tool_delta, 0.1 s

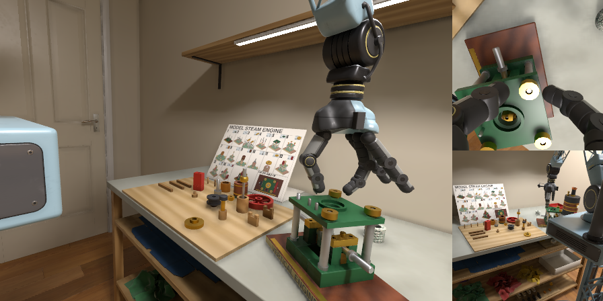R 240 129 456, 0 100 0, 100 0 -4, 39, tips 0 -34 176, 30 124 157, 0 28 178, -30 124 158. Camera 1096, 1 15 99, 100 -5 0

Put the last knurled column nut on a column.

R500500500500500500496t500504500i500500500m500501500r500501499
